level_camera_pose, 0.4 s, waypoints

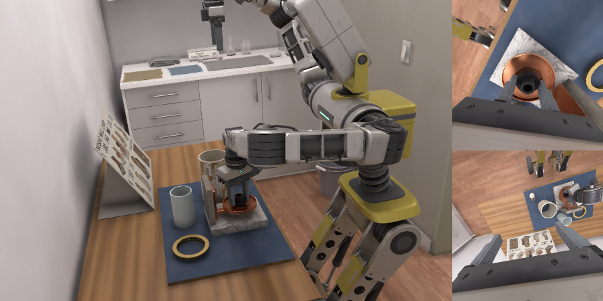R -47 233 1365, 0 100 0, 15 0 -99, 110. L -11 667 1090, 0 100 0, -83 0 -55, 43. Base. Camera 1551, -3 42 91, 100 8 0
R488558591500600500515500401110 L497667523500600500417500445043 B500500500

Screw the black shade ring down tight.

L497667522500600500417500445058
